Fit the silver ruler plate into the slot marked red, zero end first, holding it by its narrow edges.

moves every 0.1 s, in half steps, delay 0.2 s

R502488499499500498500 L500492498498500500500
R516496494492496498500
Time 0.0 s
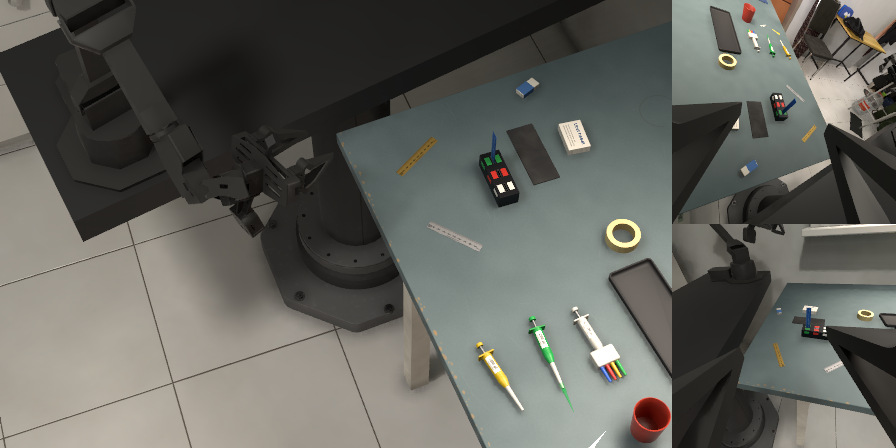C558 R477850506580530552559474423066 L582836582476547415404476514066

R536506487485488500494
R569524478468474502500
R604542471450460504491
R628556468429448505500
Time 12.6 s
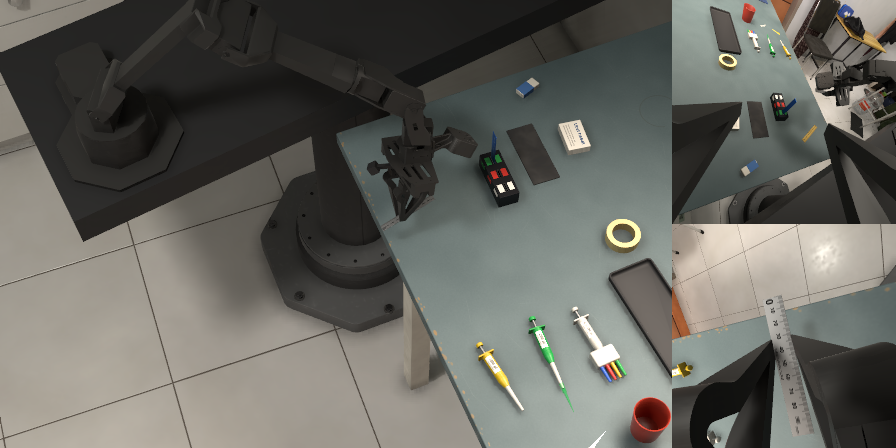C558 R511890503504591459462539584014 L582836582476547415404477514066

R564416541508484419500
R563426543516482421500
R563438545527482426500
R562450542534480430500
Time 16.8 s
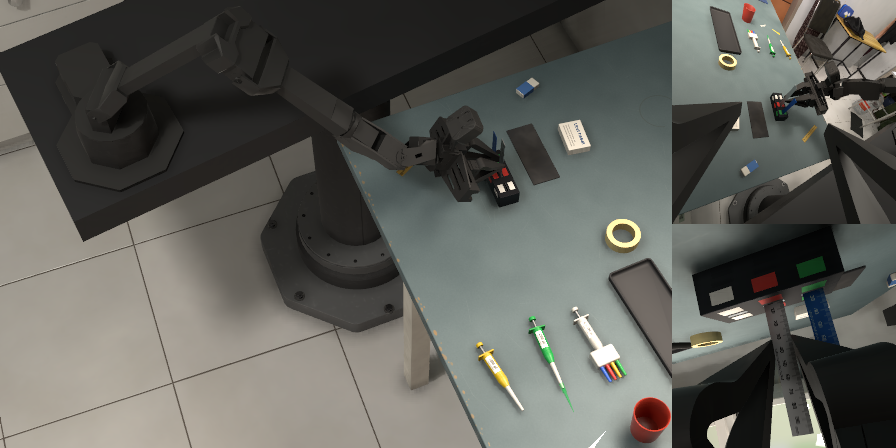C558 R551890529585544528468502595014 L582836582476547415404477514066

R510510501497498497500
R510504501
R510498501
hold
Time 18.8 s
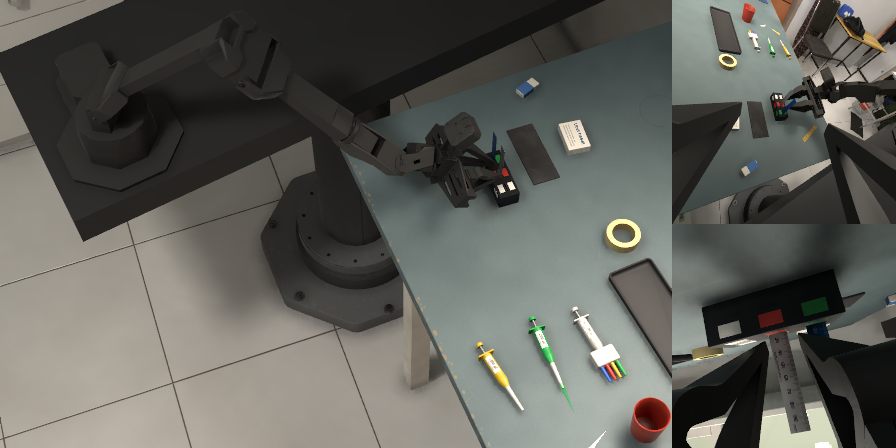C558 R548894529584547527467503594025 L582836582476547415404477514066

R443372481471524507500
R448380487475520502500
R457392489482514499500
R473412493487508495500
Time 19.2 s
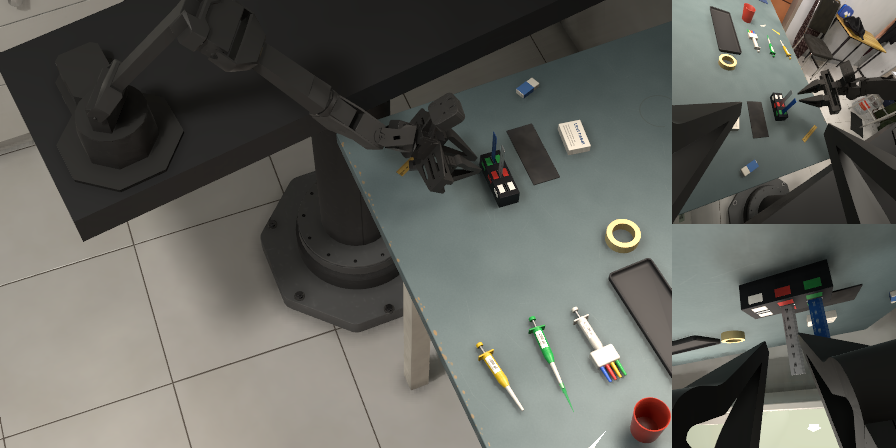C558 R539883525582557511478513597025 L582836582476547415404477514066

hold
hold
hold
hold
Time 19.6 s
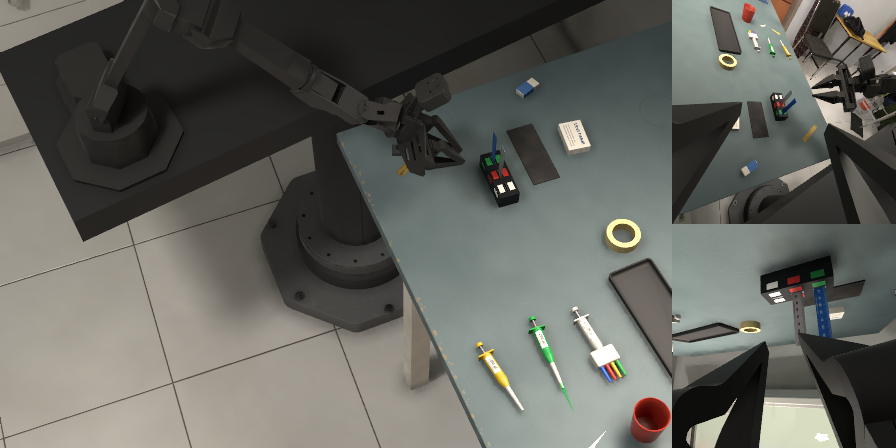C558 R534877523580559503482519597025 L582836582476547415404477514066

hold
hold
hold
hold
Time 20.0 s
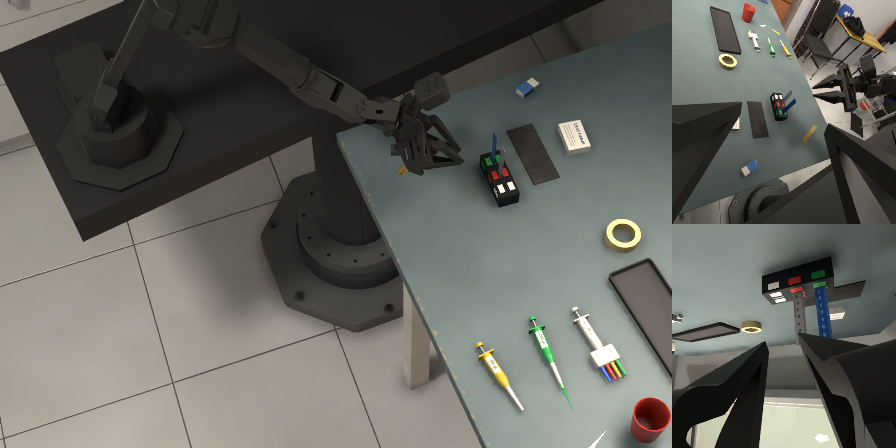C558 R533877523580559503483519597025 L582836582476547415404477514066

hold
hold
hold
hold
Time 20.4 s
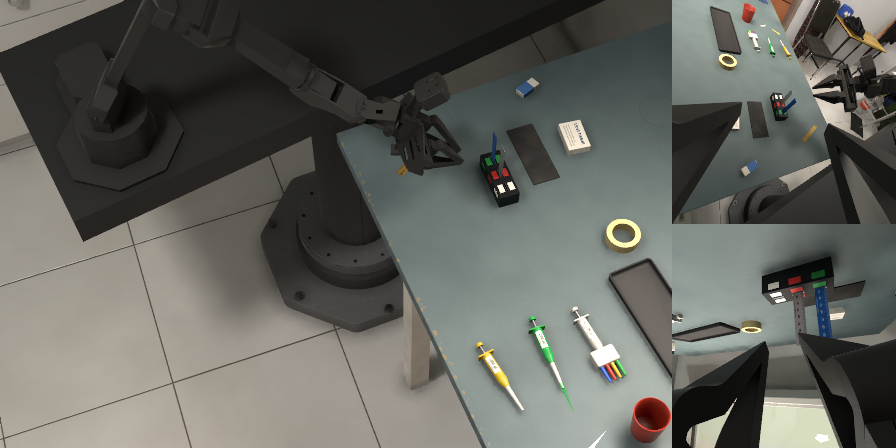C558 R533877523580559503483519597025 L582836582476547415404477514066

done
